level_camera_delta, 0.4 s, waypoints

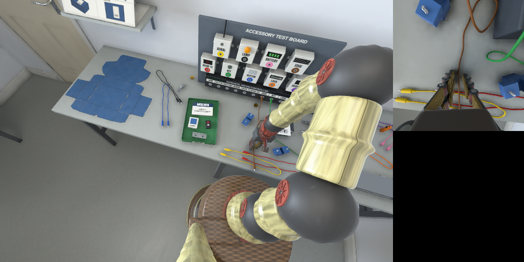R 325 894 332, 0 100 0, 99 0 -11, 21. Base. Camera 914, 0 90 43, 100 0 0

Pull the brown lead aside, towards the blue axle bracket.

R500503499500500500479
